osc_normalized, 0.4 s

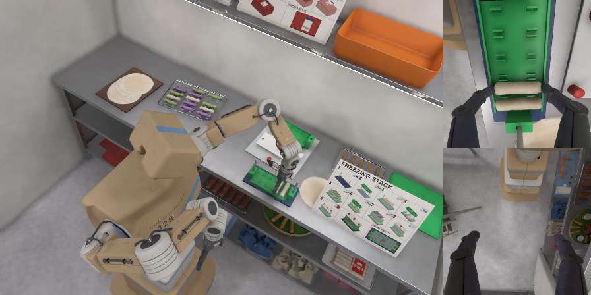R 282 -33 242, 0 0 -100, 0 100 0, 126, tips 0 -74 146, 0 74 147. L 354 508 41, 0 0 -100, 0 100 0, 82, tips 0 51 146, 0 -48 147. Base. Camera 467 -456 1414, -27 57 -78, 85 52 9

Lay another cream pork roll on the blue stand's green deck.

[0.000, 0.000, 0.000, 0.000, 0.000, 0.000, -1.00, 0.000, 0.000, 0.000, 0.000, 0.000, 0.000, 0.002, 0.001, 0.175, 0.000, 0.000, 0.000, -0.65, 0.000, 0.031, 0.000, 0.000, -0.044, 0.003, 0.000, 0.000, 0.000]
